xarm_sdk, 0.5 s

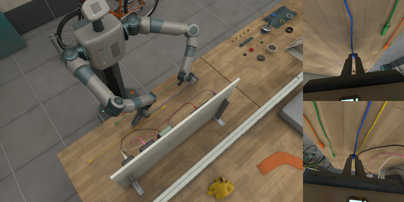R 500 -112 868, 4 -71 -70, 100 5 0, 12. L 501 558 865, 2 70 -71, -100 2 0, 12. Base. Camera 1094 -351 2341, -39 28 -88, 62 79 -3
right.set_servo_cartesian([499.8, -111.8, 867.7, 179.9, 45.3, 92.8])
right.set_gripper_position(77)
left.set_servo_cartesian([500.8, 558.3, 865.4, 179.9, 44.7, -91.4])
left.set_gripper_position(77)
base.move(0.0, 0.0, 0.0)

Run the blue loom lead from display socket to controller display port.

right.set_servo_cartesian([524.7, -81.2, 955.0, 179.9, 44.9, 115.4])
right.set_gripper_position(0)
left.set_servo_cartesian([522.4, 522.1, 912.7, 179.8, 45.0, -97.4])
left.set_gripper_position(0)
base.move(-0.1, 0.0, 0.0)
